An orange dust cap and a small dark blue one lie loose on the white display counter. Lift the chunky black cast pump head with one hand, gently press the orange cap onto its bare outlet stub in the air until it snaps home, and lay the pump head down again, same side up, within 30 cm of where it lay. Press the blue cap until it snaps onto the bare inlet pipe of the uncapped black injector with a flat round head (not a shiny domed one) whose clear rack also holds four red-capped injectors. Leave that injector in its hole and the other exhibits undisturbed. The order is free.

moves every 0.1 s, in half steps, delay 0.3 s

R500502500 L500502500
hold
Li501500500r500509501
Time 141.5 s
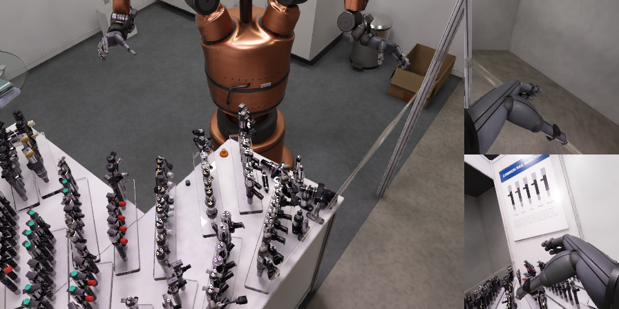C548 R406676517555522419430459441081t513490603i518589604m503590605r489590602e419610586 L627693514506530405402484489081t513510603i518411604m503411605r489410602e600610586

Lm501500500r500536496
Li502500500m502500500r502553473
Lr502543457
Lr502520463
hold
Lr500501494
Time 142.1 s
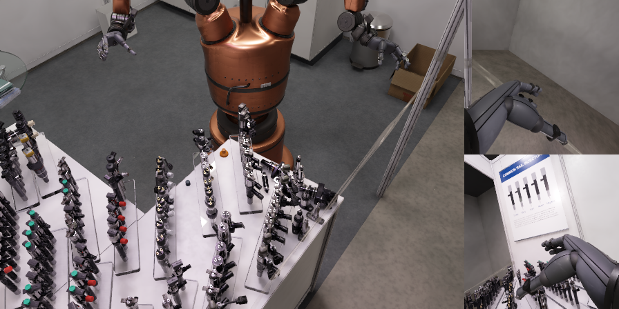C548 R406676517555522419430459441081t513490603i518589604m503590605r489590602e419610586 L627693513506530405402484489081t513510603i519411604m504411605r489447596e600610586

Lr500499496
Rm500499500
Ri498500500m500484499r500491501 Lr500499498
Ri496500500m500463488r500464495
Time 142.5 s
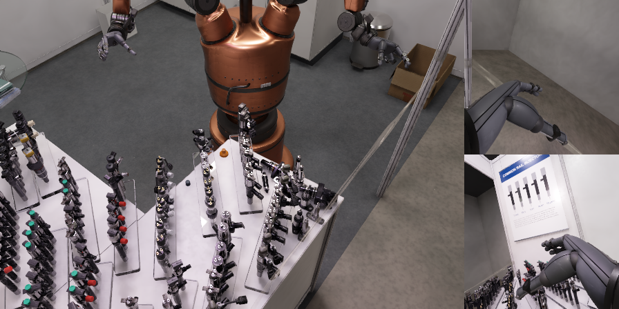C548 R406676517555522419430459441081t513490603i518589604m503590605r489590602e419610586 L627693513506530405402484489081t513511603i520411604m505411605r491467559e600610586

Ri496500500m501453468r502447473
Ri497500500m502465463r502458456
Rm501485474
hold
